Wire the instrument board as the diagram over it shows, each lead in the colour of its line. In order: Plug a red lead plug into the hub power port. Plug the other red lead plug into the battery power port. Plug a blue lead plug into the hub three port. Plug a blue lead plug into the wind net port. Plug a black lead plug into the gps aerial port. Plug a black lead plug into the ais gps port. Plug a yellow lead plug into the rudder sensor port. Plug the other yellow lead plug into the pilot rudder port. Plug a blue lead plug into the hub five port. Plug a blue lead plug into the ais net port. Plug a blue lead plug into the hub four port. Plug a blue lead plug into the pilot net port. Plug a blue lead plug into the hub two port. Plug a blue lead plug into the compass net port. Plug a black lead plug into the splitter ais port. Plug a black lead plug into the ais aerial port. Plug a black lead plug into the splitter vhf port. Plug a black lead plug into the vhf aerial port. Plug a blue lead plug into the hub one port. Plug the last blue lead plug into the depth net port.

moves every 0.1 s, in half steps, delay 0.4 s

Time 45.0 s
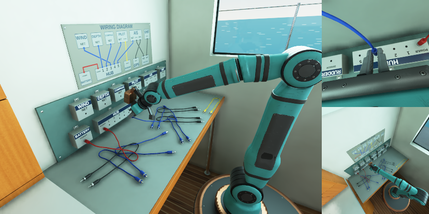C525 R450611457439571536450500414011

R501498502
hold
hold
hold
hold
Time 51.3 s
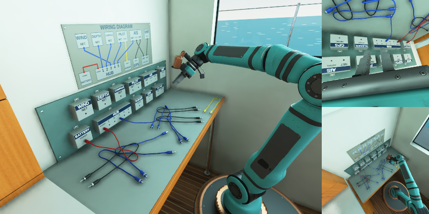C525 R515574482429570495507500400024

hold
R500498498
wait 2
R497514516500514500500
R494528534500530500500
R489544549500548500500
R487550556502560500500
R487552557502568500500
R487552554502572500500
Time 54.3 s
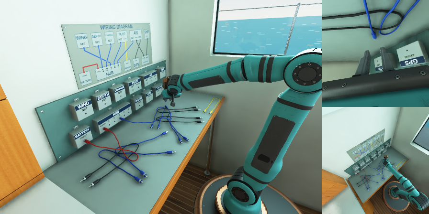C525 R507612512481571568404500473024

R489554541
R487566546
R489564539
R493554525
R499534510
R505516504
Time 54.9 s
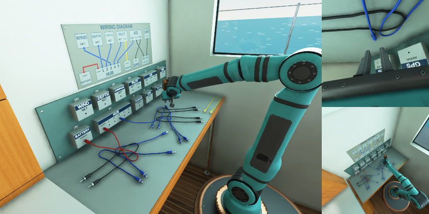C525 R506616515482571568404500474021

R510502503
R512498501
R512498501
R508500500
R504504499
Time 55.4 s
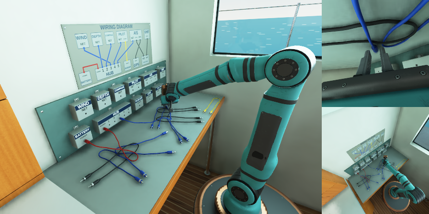C525 R505626521482571568404500474021

R502508499
R502508499
hold
hold
hold
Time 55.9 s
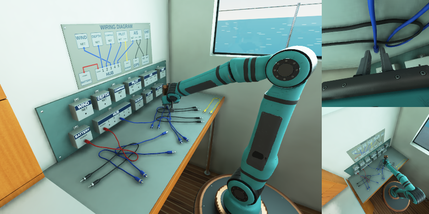C525 R506626521482571568404500474021

R501498498500500500479
hold
hold
hold
hold
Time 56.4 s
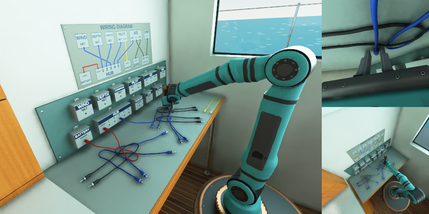C525 R506628521482571568404500474021

hold
R496472493
R490442485500498500500
R479408471500494500500
R470388459500490500500
R459388441499486502500
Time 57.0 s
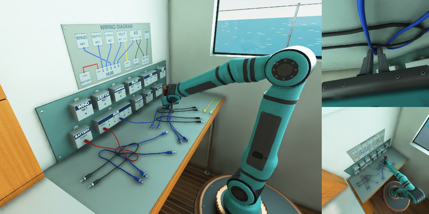C525 R506628521482571568404500474012

R447396426499482502500
R439414409499480502500
R431432398500480500500
R426450391500478500500
R424462385500476500500
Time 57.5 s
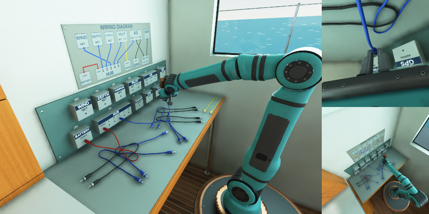C525 R501610514478571567405500469012

R423472383499476502500
R421476382499474502500
R420476381499474502500
R420476381499474502500
R421476381499474502500
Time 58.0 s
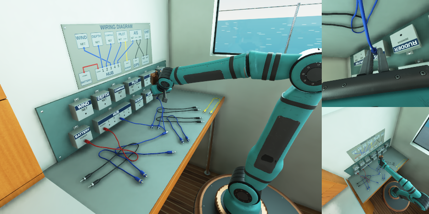C525 R487598494469571563411501455012

R421476380499474502500
R421476380500472500500
R420476381500472500500
R422476381500474500500
R421476381497474500500
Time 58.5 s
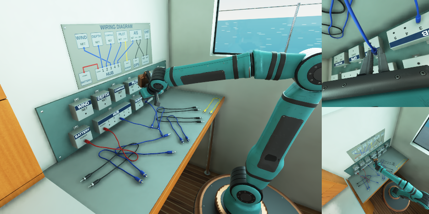C525 R471593471458571557420500441012

R420478381497476500500
R421476382499476501500
R421478383499478501500
R421476383498478501500
R416478386500480500500
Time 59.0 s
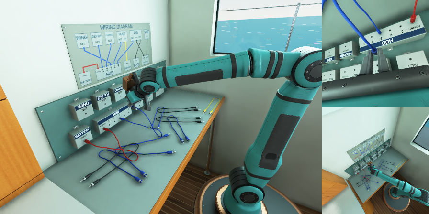C525 R455589447449571549431501427012

R409478393500480500500
R395484415500484500500
R388490441498488501500
R399498477
R421504502
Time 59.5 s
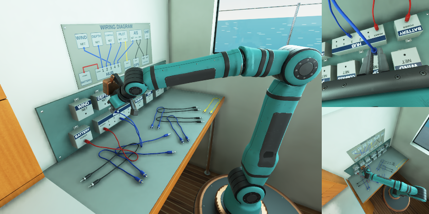C525 R439584424442571541443500418012

R456502513
hold
hold
hold
hold
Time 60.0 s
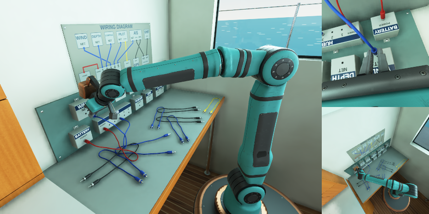C525 R419584415440571536448500414012

R501498502
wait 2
R502496503
hold
R504496502
hold
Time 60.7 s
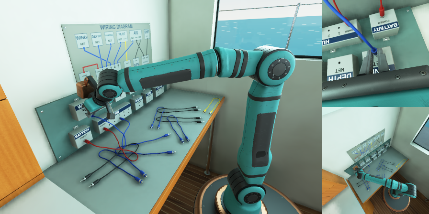C525 R417584416440571536448500414012

hold
R501496502
R496496505
R492496507
R489496509
R489496509
R489498509
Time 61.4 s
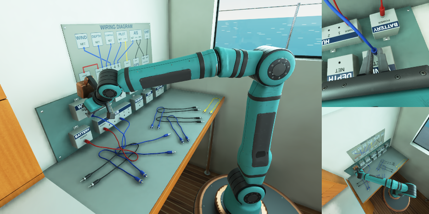C525 R417584416440571536448500414012

R491498508
R491498508
R487498510
R487500510
R484500512
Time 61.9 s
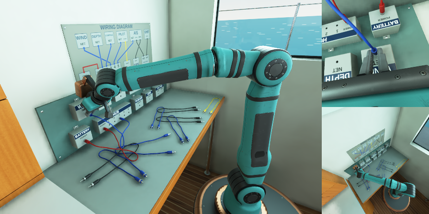C525 R415583418440571536448500414012

R484502512
R484502512
R503498501501500502500
R503498501501500502500
hold
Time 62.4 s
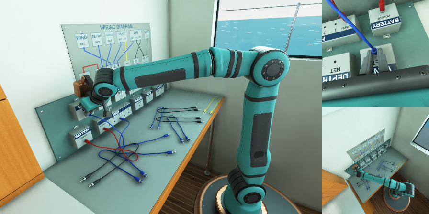C525 R413584419440572536448500414012

hold
hold
hold
hold
hold
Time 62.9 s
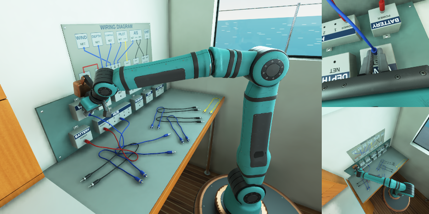C525 R413584419440572536448500414012

hold
R503496501500500500500
hold
hold
hold
R503496501500500500512
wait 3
R510490497501500502500
R528470488502500503500
R553450480502502503500
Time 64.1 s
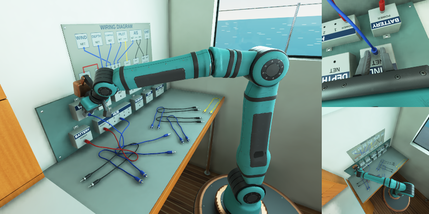C525 R413584419440572536449500414024

R588432480502504503500
R613434490501508502500
R633446510500514500500
R641462530500518500500
R642480546500522500500
R642492555500524500500
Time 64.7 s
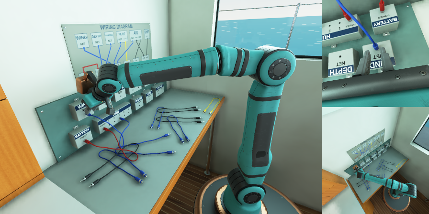C525 R419578416440571537448500415024

R642500562499526498500
R642502564499526498500
R642502563499528498500
R643502565501528499500
R643502564501530499500
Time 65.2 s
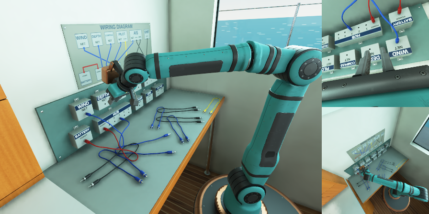C525 R446571422444570544438500421024

R643502564501530499500
R643504564500532500500
R642504563500532500500
R642502563500532500500
R643502563501532498500
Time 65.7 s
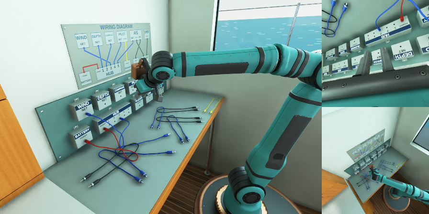C525 R474571435453570553425500434024

R642502563501532498500
R643502564501532498500
R640502564501530498500
R642502564501528498500
R641502563501526498500
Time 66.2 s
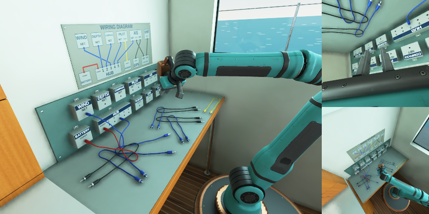C525 R500572446464571561414499450024

R637504562501526498500
R628502558503522499500
R620502555502520499500
R607502549502516499500
R595500544500514500500
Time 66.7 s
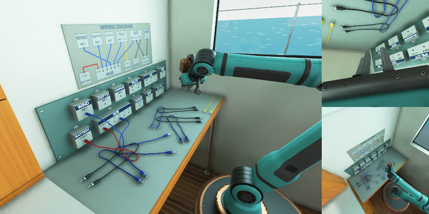C525 R531573460478571567405499470024

R565500531
R537498519
hold
hold
hold
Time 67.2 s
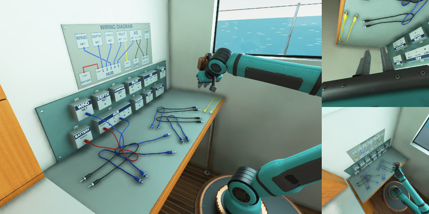C525 R554574471487571570402500482024

hold
hold
hold
R498500502
hold
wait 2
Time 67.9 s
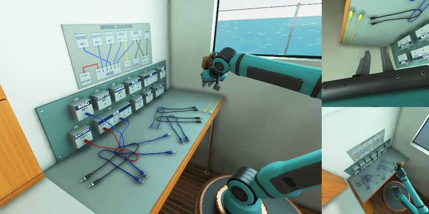C525 R559574473489571570401500484024

hold
R493512519500516500500
R488524539500530498500
R479538560500548498500
R477544568500560498500
R478546567500568500500
R479546565500572500500
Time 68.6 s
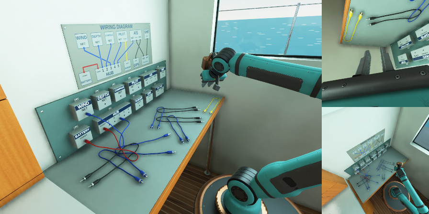C525 R559574473489570570401500485024

R479544560500572500500
R481544556500572500500
R483544553499570498500
R485544552501570497500
R484546550501570497500
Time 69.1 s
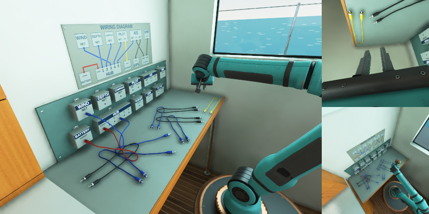C525 R555583486517571568403500525024

R484548549502572499500
R485552549500572500500
R486556549500572500500
R485564551500572500500
R484570551500568500500
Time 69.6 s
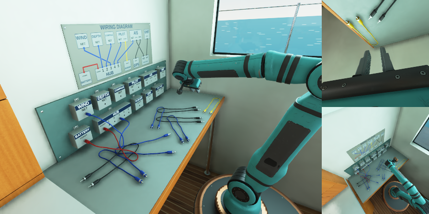C525 R551592497548571552426500568024

R485566548500554500500
R486556540500536500500
R494536525
R498516510500508500500
R500504502
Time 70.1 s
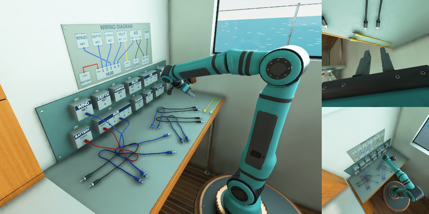C525 R548603506566571526463500593024

hold
hold
hold
hold
R501496496
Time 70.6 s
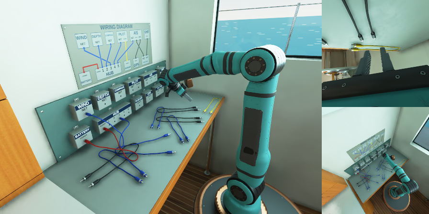C525 R546612513570571511484500599024

R501496494
hold
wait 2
R516514501
R530534503
R546558505
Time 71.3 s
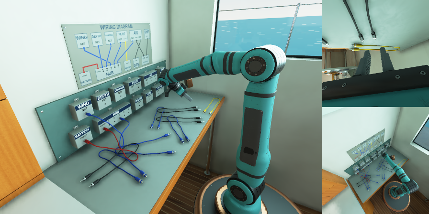C525 R546612512570571511484500599024

R550574506500502500500
R540572504
R526560502
R512536500
hold
R500504498
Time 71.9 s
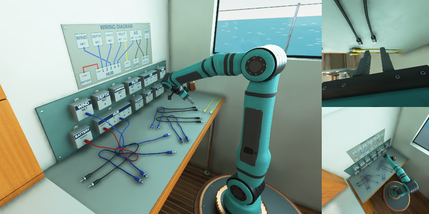C525 R551619513570571511484500599024

R500500498500500500476
hold
hold
hold
hold
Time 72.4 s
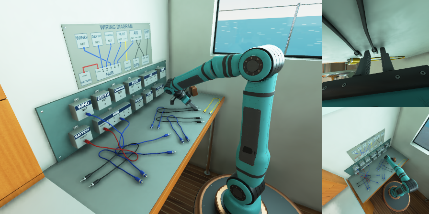C525 R554628514570571511485500599024

hold
R498462498
R494424497500496500500
R482376497502486500500
R466348497502476500500
R450334495502468500500
R437332497500464500500
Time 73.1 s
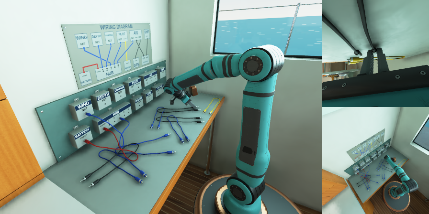C525 R554626514570571510485501599011

R429332496500458500500
R423334497501456498500
R422334496501452498500
R421334495502450496500
R420334496506448494500
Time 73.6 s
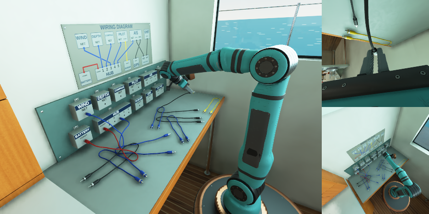C525 R546596514567571523467500595011

R419334497512446489500
R419332495516444485500
R419332497519440484500
R417330496521438484500
R418328497522438486500
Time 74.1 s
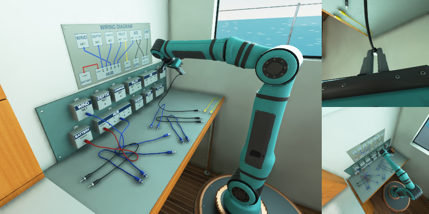C525 R530563513557569544438500579011

R416328496523436488500
R417326498524436490500
R419326497526434494500
R424326503526434496500
R448330523522436498500
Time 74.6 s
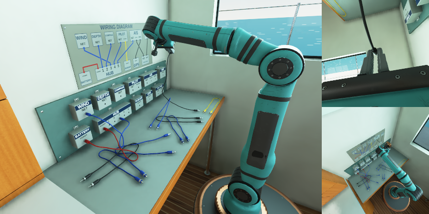C525 R513530513540556572412501548011

R479344549518438501500
R522382574512442501500
R558424587508446502500
R583466589506452502500
R593496587504456503500
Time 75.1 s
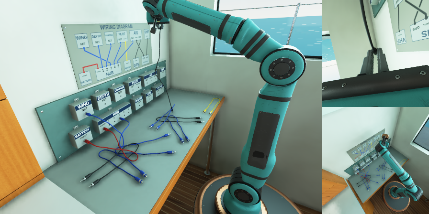C525 R499496514506543590400501506011

R592522580502458502500
R577564554498454499500
R552608522492452497500
R516644481488448493500
R486660451483448489500
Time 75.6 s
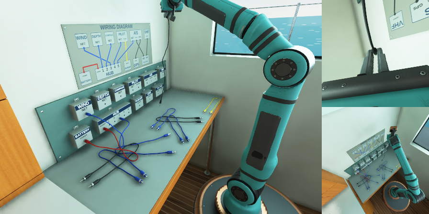C525 R510485531474539588404500471011

R465668441480448486500
R458672440478450483500
R460674451479452481500
R461676459481456480500
R464678468482460478500
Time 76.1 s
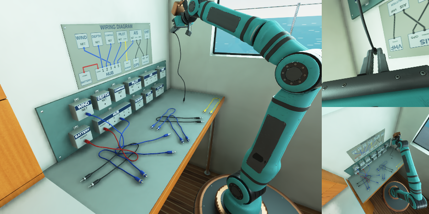C525 R516509532448546572419501441011

R464678473482464479500
R465678474484474479500
R466676475488486482500
R465674475
R465672477
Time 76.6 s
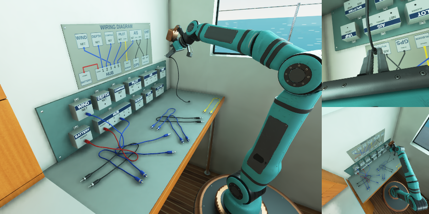C525 R508545524436562547441501419011

R461670482
R453668488
R438662502
R426650517
R423618527
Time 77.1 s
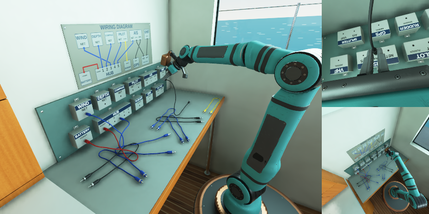C525 R501580519439570537449500414011

R432584531
R455544522
hold
R495502503500500500500
hold
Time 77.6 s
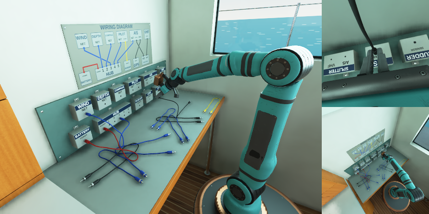C525 R489609521439570537448500414011

hold
hold
R497496499
R494496501
R490496503
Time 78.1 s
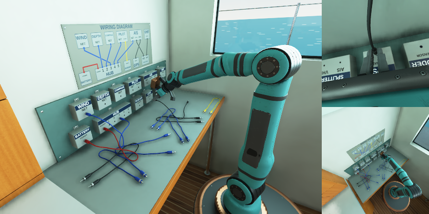C525 R483615524439571537449500414011

R489496504498500501500
R489496504
R487496505
R487498505
R487498505
R487498506
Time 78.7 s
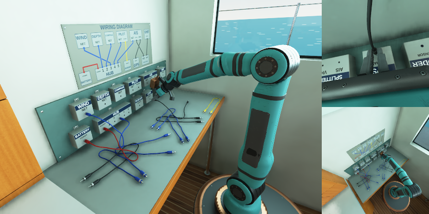C525 R482615525439571537448500414011

R486498508
R485500509
R484500508
R482502509
R480502510
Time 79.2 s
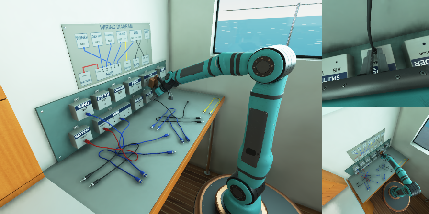C525 R480615526439571536448499414011

R480504510
R501498497500500500500
hold
hold
hold
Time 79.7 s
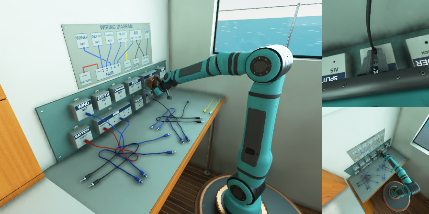C525 R478615527440571536448499414011

hold
hold
hold
hold
hold
